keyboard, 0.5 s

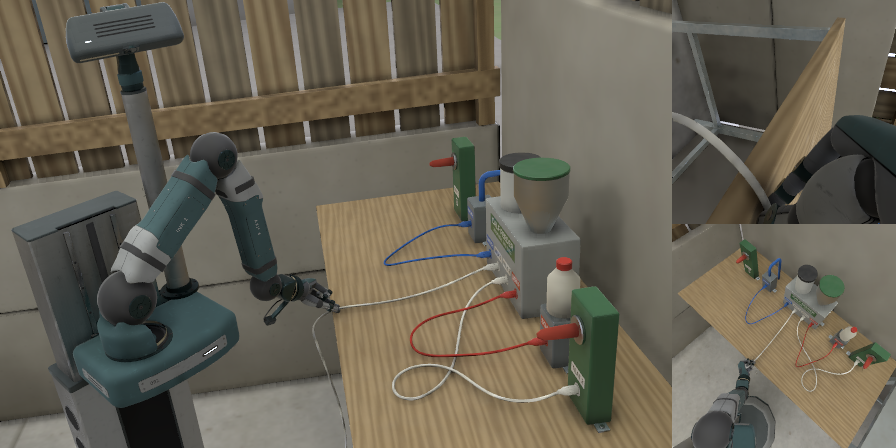R -105 947 1537, 76 65 -1, 2 0 100, 0, tips 15 38 126, 16 54 126, 6 45 63. Base. Camera 1780, -5 42 91, 99 11 0

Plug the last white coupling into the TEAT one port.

-
